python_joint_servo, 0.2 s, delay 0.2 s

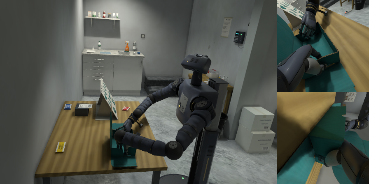R joints 39 42 -67 110 20 -32 -32, 553 -66 31, 83 0 -56, -1 100 -3, 0, tips 15 38 124, 25 50 125, 4 50 124, -12 48 121, -27 48 109. L joints 58 39 -67 80 103 -75 -55, 505 142 28, -21 0 -98, 1 100 -1, 0, tips 15 -39 123, 18 -51 124, 7 -53 126, -13 -47 122, -28 -49 109. Torso joints 649. Base. Camera 654 1284 861, -16 -93 -34, -99 14 8
right.servo_j([0.684, 0.733, -1.173, 1.921, 0.347, -0.556, -0.566])
right.gripper.move(0.000)
right.move_thumb(0.015, 0.038, 0.124)
right.move_index(0.025, 0.050, 0.125)
right.move_middle(0.004, 0.050, 0.124)
right.move_ring(-0.012, 0.048, 0.121)
right.move_little(-0.027, 0.048, 0.109)
left.servo_j([1.017, 0.674, -1.164, 1.393, 1.799, -1.315, -0.968])
left.gripper.move(0.000)
left.move_thumb(0.015, -0.039, 0.123)
left.move_index(0.018, -0.051, 0.124)
left.move_middle(0.007, -0.053, 0.126)
left.move_ring(-0.013, -0.047, 0.122)
left.move_little(-0.028, -0.049, 0.109)
torso.move(0.649)
base.move(0.000, 0.000, 0.000)

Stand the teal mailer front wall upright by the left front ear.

right.servo_j([0.634, 0.723, -1.163, 1.887, 0.274, -0.494, -0.565])
right.move_thumb(0.019, 0.067, 0.109)
right.move_index(0.020, 0.036, 0.118)
right.move_middle(0.004, 0.045, 0.121)
right.move_ring(-0.012, 0.046, 0.120)
left.servo_j([1.033, 0.677, -1.158, 1.403, 1.801, -1.329, -0.950])
left.move_index(0.018, -0.052, 0.125)
left.move_middle(0.008, -0.053, 0.126)
left.move_ring(-0.013, -0.048, 0.122)
left.move_little(-0.028, -0.050, 0.109)
